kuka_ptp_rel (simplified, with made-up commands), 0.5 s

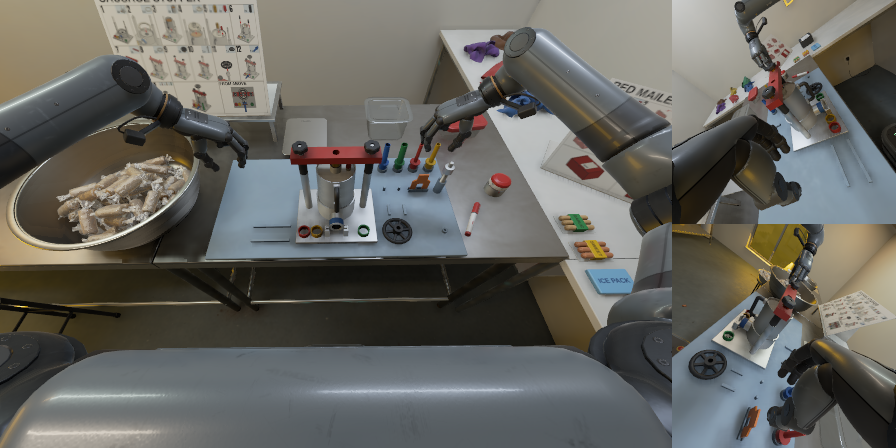R joints 54 63 -42 79 110 -78 -60, 619 -276 224, -1 1 -100, 15 99 0, 43, tips 16 17 123, 26 76 125, 6 76 125, -13 40 67. L joints 43 80 -40 106 111 -63 -43, 549 258 234, -1 0 -100, -31 95 0, 42, tips 17 -17 123, 26 -77 124, 6 -76 124, -13 -41 66. Torso joints 772. Base. Head 0 58. Camera 119 0 651, 52 0 -85, -1 -100 0

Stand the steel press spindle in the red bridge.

R: PTP_REL {A1 1.77, A2 -7.25, A3 -0.06, A4 -21.46, A5 -1.95, A6 -5.05, A7 -16.59}
R: GRIP(42.3)
L: PTP_REL {A1 -0.52, A2 0.42, A3 0.26, A4 0.22, A5 0.17, A6 0.58, A7 -0.54}
L: GRIP(42.1)
